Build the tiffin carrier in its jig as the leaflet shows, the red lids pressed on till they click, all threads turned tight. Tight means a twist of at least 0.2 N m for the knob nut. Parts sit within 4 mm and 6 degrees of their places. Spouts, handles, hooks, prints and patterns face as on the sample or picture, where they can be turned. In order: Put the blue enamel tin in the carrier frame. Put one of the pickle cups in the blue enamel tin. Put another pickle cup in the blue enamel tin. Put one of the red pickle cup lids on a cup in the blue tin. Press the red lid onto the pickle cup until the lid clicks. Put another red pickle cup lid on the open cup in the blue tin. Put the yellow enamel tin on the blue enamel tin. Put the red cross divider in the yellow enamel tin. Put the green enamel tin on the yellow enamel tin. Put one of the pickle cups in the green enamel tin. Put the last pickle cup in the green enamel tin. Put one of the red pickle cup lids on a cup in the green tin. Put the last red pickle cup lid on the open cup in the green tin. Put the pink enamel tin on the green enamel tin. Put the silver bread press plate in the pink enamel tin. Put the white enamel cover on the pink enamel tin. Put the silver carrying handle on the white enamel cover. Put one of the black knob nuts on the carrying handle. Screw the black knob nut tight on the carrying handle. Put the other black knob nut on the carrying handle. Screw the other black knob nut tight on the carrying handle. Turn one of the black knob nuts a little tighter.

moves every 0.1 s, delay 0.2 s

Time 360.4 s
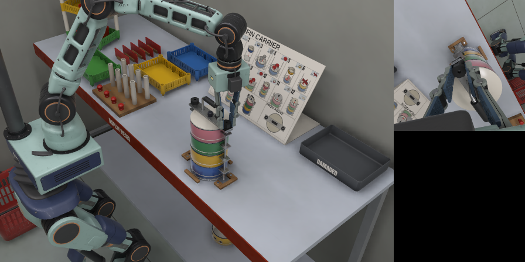C539 R521692498499600500404499473025e439614529

R500500497500553500500
R500500498500553501500
R500500498500553501500
R499500498500552501500
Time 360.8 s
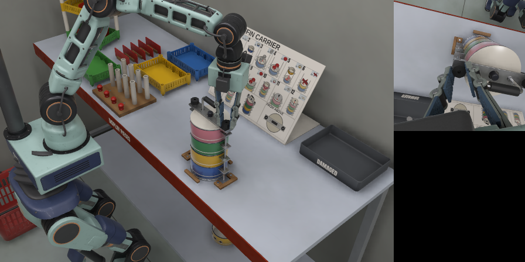C539 R521692498500600500419500558025e440616534

R499500498500552501500
R499500498500553501500
R499500498501544501500
R499500499501524501500
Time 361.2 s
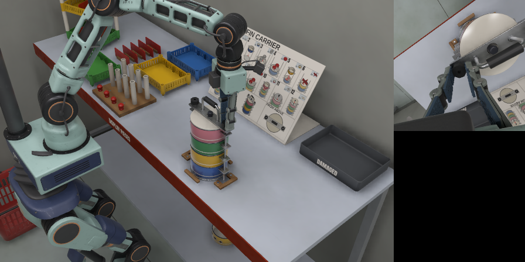C539 R521692498500600500474501596025e441617537

hold
R499500499500501500500
hold
hold
